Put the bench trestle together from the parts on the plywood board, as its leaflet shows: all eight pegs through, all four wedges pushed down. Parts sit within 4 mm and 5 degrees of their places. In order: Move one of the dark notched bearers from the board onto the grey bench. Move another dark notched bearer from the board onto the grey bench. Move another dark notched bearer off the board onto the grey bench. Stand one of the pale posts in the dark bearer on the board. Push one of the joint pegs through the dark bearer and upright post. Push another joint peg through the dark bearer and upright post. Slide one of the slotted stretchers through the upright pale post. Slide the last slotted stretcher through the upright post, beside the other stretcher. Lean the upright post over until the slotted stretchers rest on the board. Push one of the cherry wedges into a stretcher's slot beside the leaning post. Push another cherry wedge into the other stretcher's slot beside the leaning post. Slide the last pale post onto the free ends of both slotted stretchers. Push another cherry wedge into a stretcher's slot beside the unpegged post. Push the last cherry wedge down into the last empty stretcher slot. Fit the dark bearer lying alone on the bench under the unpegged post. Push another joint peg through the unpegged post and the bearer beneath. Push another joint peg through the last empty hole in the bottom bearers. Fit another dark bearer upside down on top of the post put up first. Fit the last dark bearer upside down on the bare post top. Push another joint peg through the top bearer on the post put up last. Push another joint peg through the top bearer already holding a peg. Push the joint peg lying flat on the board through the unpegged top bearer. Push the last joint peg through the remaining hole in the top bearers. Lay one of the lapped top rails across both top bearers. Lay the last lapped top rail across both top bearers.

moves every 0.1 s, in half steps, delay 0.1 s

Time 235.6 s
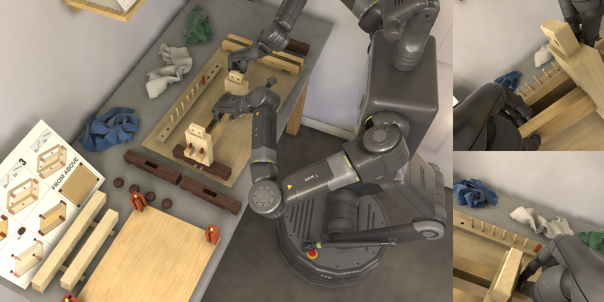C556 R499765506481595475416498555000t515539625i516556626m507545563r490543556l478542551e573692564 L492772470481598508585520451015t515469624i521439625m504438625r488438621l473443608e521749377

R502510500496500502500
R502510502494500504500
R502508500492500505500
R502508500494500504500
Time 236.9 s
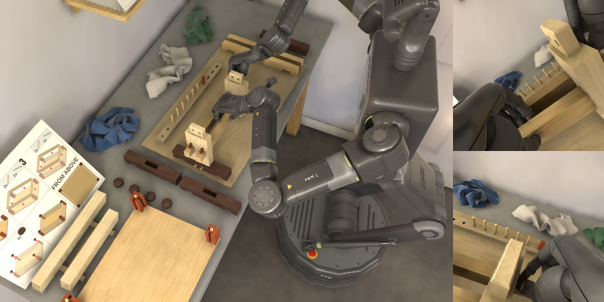C556 R499768506478593470417498555000t515538625i516557626m507545563r490543556l478542551e574695567 L492772470481598508585520451015t515468624i521439625m504438625r488438621l473443608e521749377

Rt500499500i500502500
Rt500498500i499502500
Rt500494500i499505500m500500502r500499502l500499501
Rt500493499i499506499m500498504r500498504l500499503
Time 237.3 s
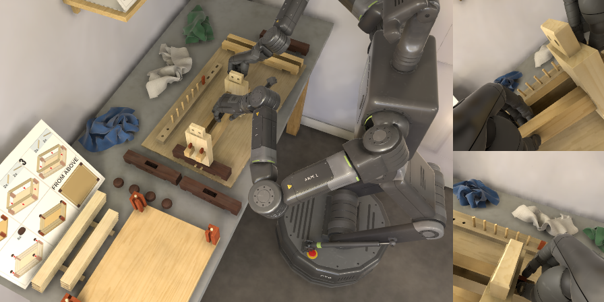C556 R499768506478593470417498555003t515535625i515560626m507545563r490543556l478542551e574695567 L492772470481598508585520451015t515468624i521439625m504438625r488438621l473443608e521749377

Ri500504499m500498507r500497505l500498503
Rt500498500m500500505r500499506l501498506
Rm500501504l501499503
Rm500501503r500500504l501500503
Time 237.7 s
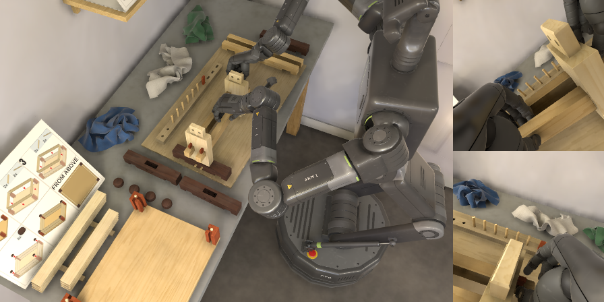C556 R499768506478593470417498555009t515530625i515564625m507544570r490541563l478539557e574695567 L492772470481598508585520451015t515468624i521439625m504438625r488438621l473443608e521749377

hold
Rm499500502r500500502l500500502
R502496502r500500501
R504490506
R505484510m500499501l501500501
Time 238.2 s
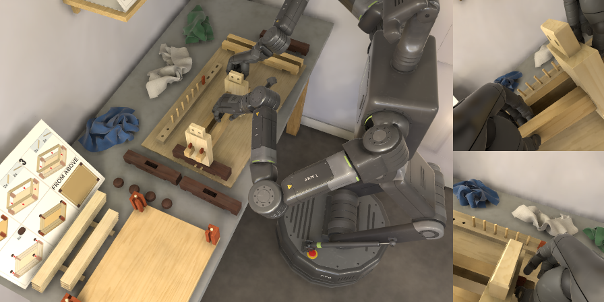C556 R500768507478593470417498555009t515530625i516564625m506544573r490540566l478540559e574695567 L492772470482598508585520451015t515469624i521439625m504438625r488438621l473443608e521749377

R499480518e514484505
R488478529500500498500
R467480546500502498500
R446486558500504496500
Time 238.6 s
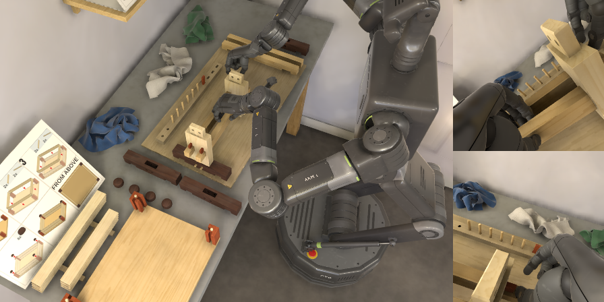C556 R497764512479593470417499555008t515530625i516564625m506543574r490540566l479540559e577693568 L492772470481598508585520451015t515468624i521439625m504438625r488438621l473443608e521749377

R422498567500504496500e487498491
R412510568502502496500
R412532568502502498500
R422550561
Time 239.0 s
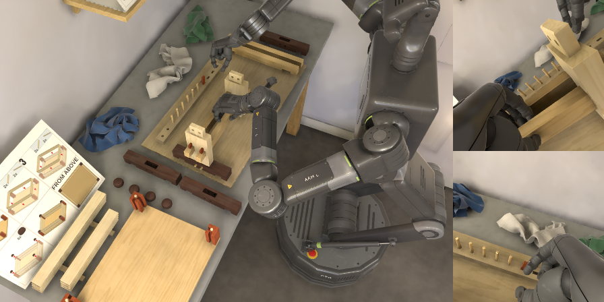C556 R481767525481594471418501557008t515530625i516564625m506543574r490540566l479540559e573694566 L492772470482598508585520451015t515469624i521439625m504438625r488438621l473443608e521749377

R437568550500502500500e456542479
R452568537e465552482
R468558524e475556490
R481540515e488546497
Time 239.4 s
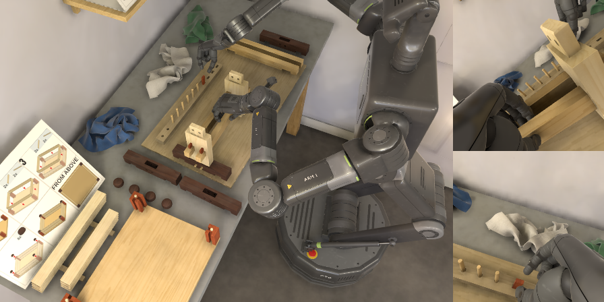C556 R470779534482594471418502557008t515530625i516564625m506543574r490540566l479540559e567704563 L492772470481598508585520451015t515468624i521439625m504438625r488438621l473443608e521749377

R490518507
hold
L502498500
hold
hold
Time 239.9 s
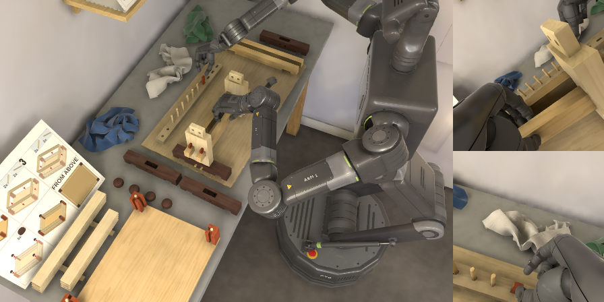C556 R468782535481594471418501557008t515530625i516564625m506543574r490540566l479540559e566706562 L492772470481598508585520451015t515468624i521439625m504438625r488438621l473443608e521749377

R502502500
R502504500
R502510498
R502516498 Lt502477491i500514495m501504499r500503499
R502522498
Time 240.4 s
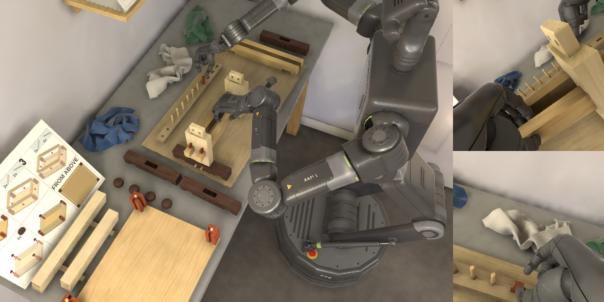C556 R468784534481594471418501557008t515530625i516564625m506543574r490540566l479540559e566708562 L492772470481598508585520451015t515468624i521439625m504438625r488438621l473443608e521749377

R502524500
R502520498
R502514500
R502508500
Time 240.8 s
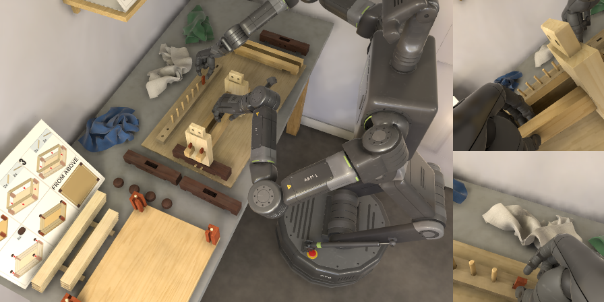C556 R468788534481594471418501557008t515530625i516564625m506543574r490540566l479540559e565711562 L492772470481598508585520451015t515468624i522439625m504438625r487438621l473443608e521749377

hold
hold
hold
Rt500505499i500497500
Rt500507499i500495500
